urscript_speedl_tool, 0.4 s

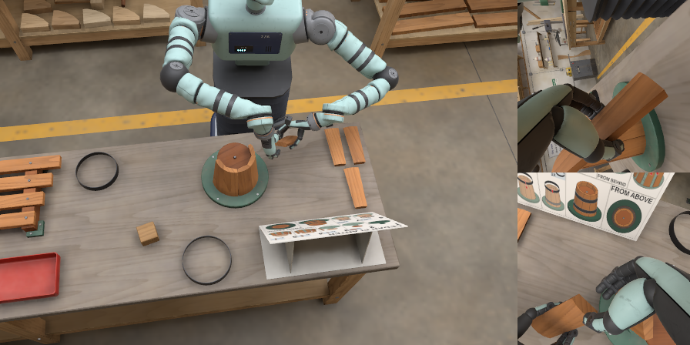R 124 1346 783, 39 75 54, -9 61 -78, 29, tips 12 18 104, 17 60 105, 3 60 105. L 164 1438 842, -40 69 -61, 85 3 -52, 30, tips 13 -18 104, 18 -61 105, 3 -61 105. Base. Camera 2381, 4 89 45, 100 -4 0

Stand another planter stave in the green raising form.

speedl(in_tool([0.002, 0.002, 0.058, -0.02, -0.01, -0.02]), a=5) # right
rq_move(163) # right
set_thumb([0.000, 0.000, 0.000]) # right
set_index([0.000, 0.000, 0.000]) # right
set_middle([0.000, 0.000, 0.000]) # right
speedl(in_tool([0.000, 0.000, 0.000, 0.00, 0.00, 0.00]), a=5) # left
rq_move(207) # left
set_thumb([0.002, 0.000, 0.000]) # left
set_index([0.000, 0.000, 0.000]) # left
set_middle([0.000, 0.000, 0.000]) # left
set_base([0.000, 0.000, 0.000])
